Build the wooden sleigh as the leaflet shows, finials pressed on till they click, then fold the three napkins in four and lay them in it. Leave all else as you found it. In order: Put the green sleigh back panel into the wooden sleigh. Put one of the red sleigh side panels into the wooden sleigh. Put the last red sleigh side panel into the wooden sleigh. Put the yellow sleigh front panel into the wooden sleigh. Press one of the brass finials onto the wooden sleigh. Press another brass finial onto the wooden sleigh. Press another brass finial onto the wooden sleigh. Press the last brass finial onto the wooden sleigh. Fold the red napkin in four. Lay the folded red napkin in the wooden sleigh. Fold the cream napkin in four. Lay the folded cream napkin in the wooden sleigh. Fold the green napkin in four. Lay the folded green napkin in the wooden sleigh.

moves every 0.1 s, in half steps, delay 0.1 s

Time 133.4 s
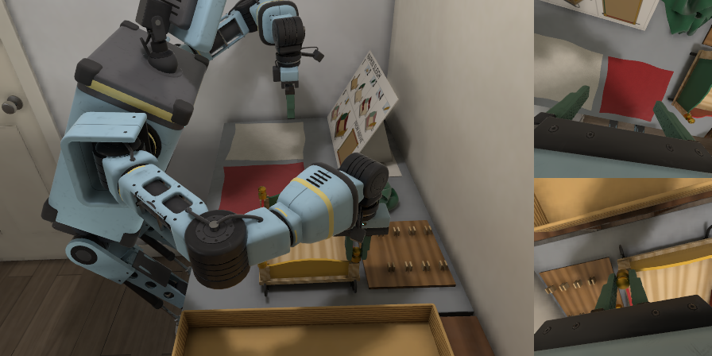C535 R535666409500600500400500501021e470613367 L506629524500600500499500400110e481578596

R500508500
R500506500
R500506500
R500500500
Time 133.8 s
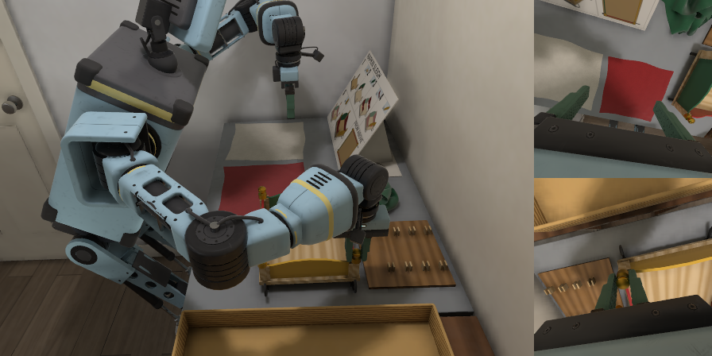C535 R535666409500600500400500501021e470613367 L506629524500600500499500400110e481578596

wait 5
R500504500
R500508500
R500514500
R500518500
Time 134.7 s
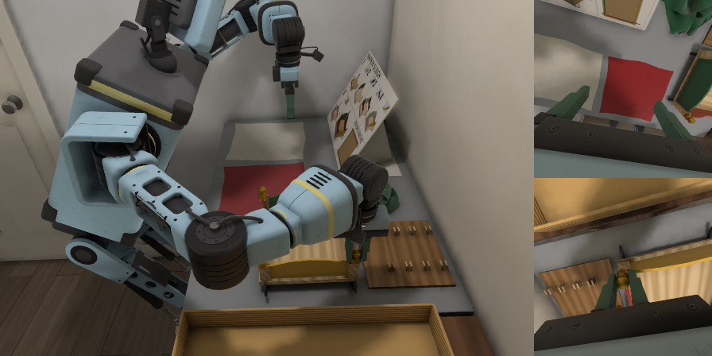C535 R535666409500600500400500501021e470613367 L506629524500600500499500400110e481578596

R499520499
hold
R500520500
hold
R500522500
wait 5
R500508500
R500514500
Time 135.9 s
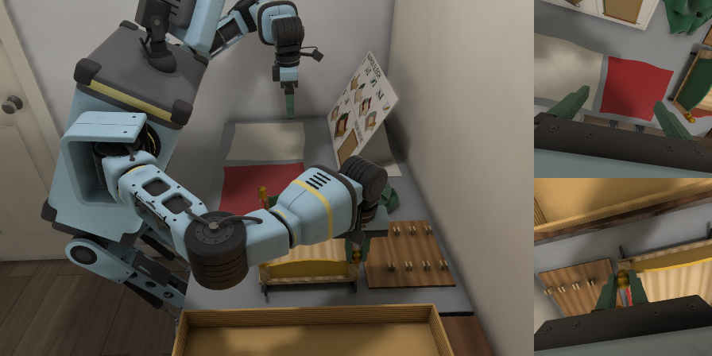C535 R535667409500600500400500501021e470613367 L506629524500600500499500400110e481578596

hold
R500510500
R500508500
R500504500
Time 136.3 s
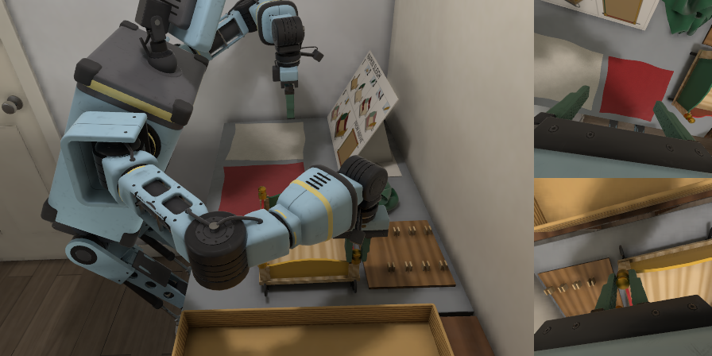C535 R535667409500600500400500501021e470613367 L506629524500600500499500400110e481578596

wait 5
R500502500
R500500500
R500498500
hold
R500496500
hold
hold
hold
hold
R500500500
hold
hold
hold
R500500500500500500510
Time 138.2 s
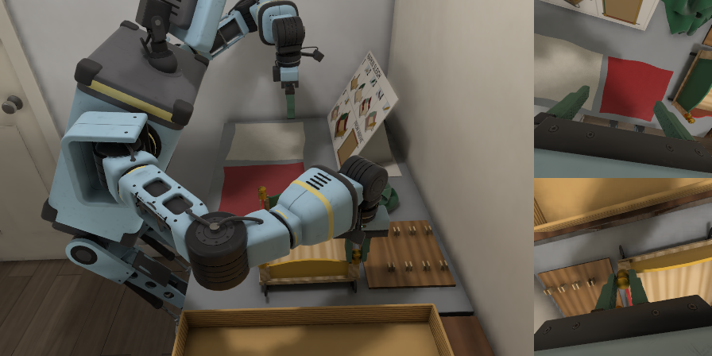C535 R535667409500600500400500501021e470613366 L506629524500600500499500400110e481578596

hold
hold
hold
R500494500
R500478500
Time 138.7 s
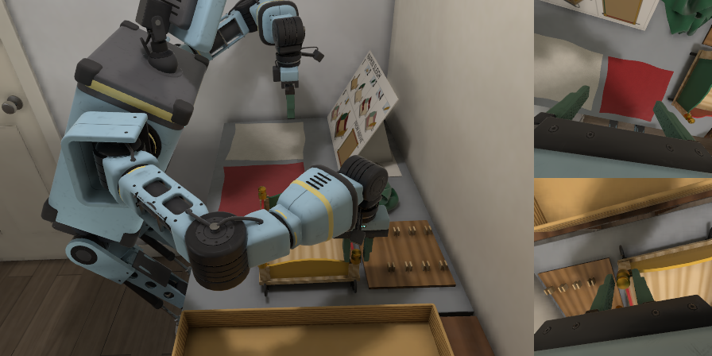C535 R535667409500600500400500501031e470613366 L506629524500600500499500400110e481578596

R500460503500498500500
R500446506500492500500
R503446511499484501500
R509466520500474500500
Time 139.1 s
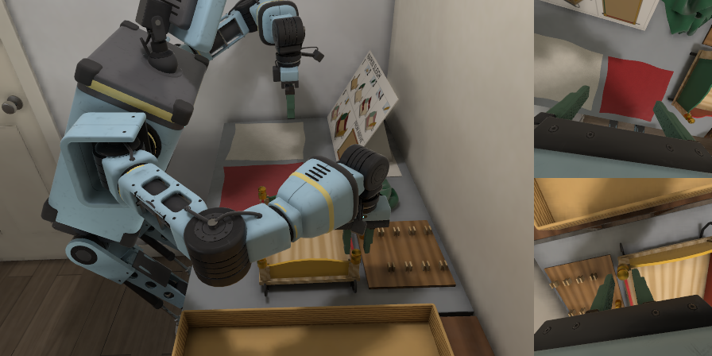C535 R535657410500600500400500497031e471609367 L506629524500600500499500400110e481578596

R512486525500468500500
R512496525500464500500
R512496528500464500500
R510496527500464500500
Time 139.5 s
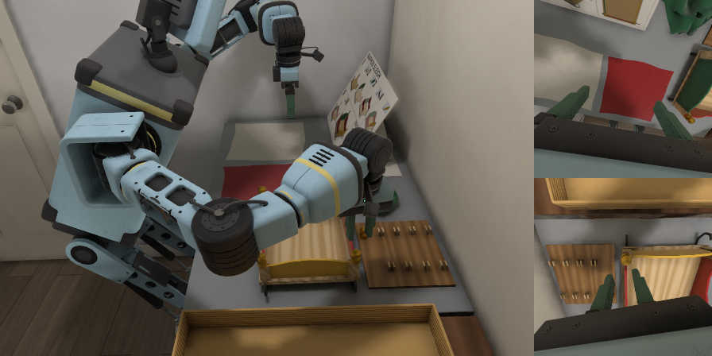C535 R537654415500600500404500473031e475609371 L506629524500600500499500400110e481578596

R510496527500464500500
R510496527500464500500
R512496528500462500500
R512496528500464500500
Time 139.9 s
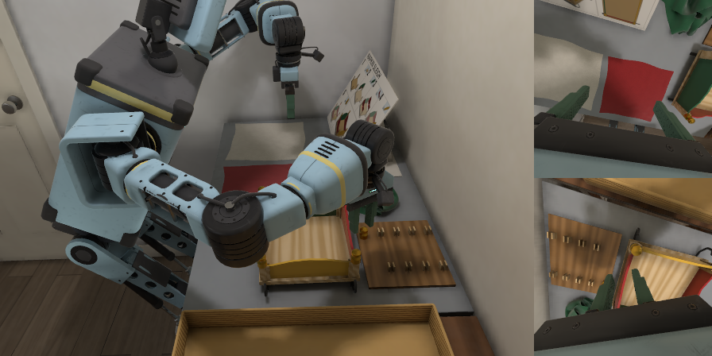C535 R539653421500600500415500448031e478608375 L506629524500600500499500400110e481578596

R512498528500464500500
R510500530500464500500
R509506531500464500500
R509510531500464500500
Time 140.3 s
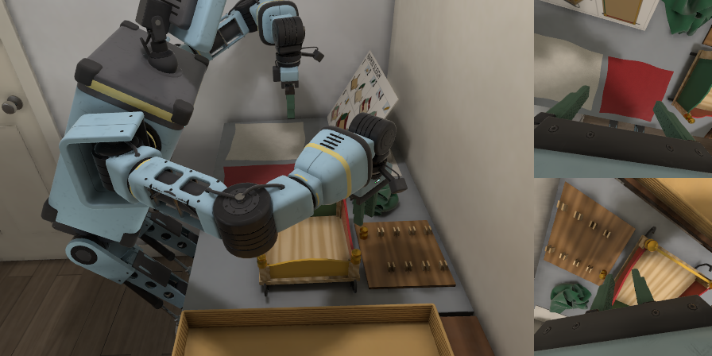C535 R541653427500600500432500427031e482608380 L506629524500600500499500400110e481578596

R509512531500464500500e514500522
R509512534501464501500e516498524
R509512534501464501500
R509514534500464500500
